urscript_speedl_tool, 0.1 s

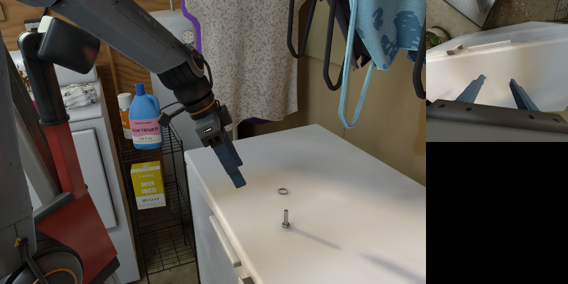R 28 399 682, 38 92 2, 0 -2 100, 76. Camera 523, -3 42 91, 100 7 0

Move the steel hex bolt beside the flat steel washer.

speedl(in_tool([-0.092, -0.115, 0.176, -0.08, -0.18, -0.34]), a=5)
rq_move(104)
